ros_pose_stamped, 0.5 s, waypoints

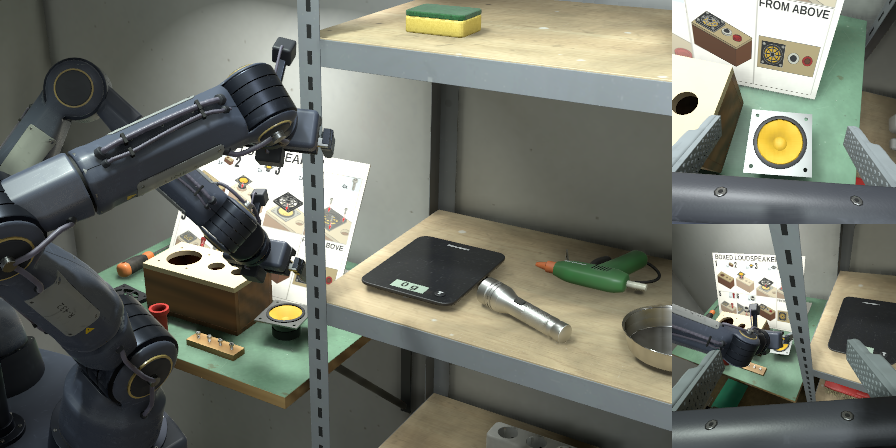R 298 -284 480, 72 48 -50, 51 -86 -9, 110. L 526 -56 134, 69 18 -70, 25 -97 0, 110. Base. Camera -610 -1095 876, 72 57 -39, 62 -79 -2
right_pose: {position: {x: 0.2982, y: -0.2839, z: 0.4799}, orientation: {x: -0.840, y: -0.207, z: -0.471, w: 0.172}}
right_gripper: {position: 0.1100}
left_pose: {position: {x: 0.5261, y: -0.0564, z: 0.1336}, orientation: {x: -0.914, y: -0.116, z: -0.385, w: 0.048}}
left_gripper: {position: 0.1100}
base: {forward: 0.0000, left: 0.0000, turn_left: 0.000}

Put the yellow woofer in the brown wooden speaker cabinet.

right_pose: {position: {x: 0.2982, y: -0.2839, z: 0.4799}, orientation: {x: -0.840, y: -0.207, z: -0.472, w: 0.171}}
left_pose: {position: {x: 0.5261, y: -0.0561, z: 0.1036}, orientation: {x: -0.915, y: -0.112, z: -0.385, w: 0.047}}
base: {forward: 0.0001, left: 0.0000, turn_left: 0.000}
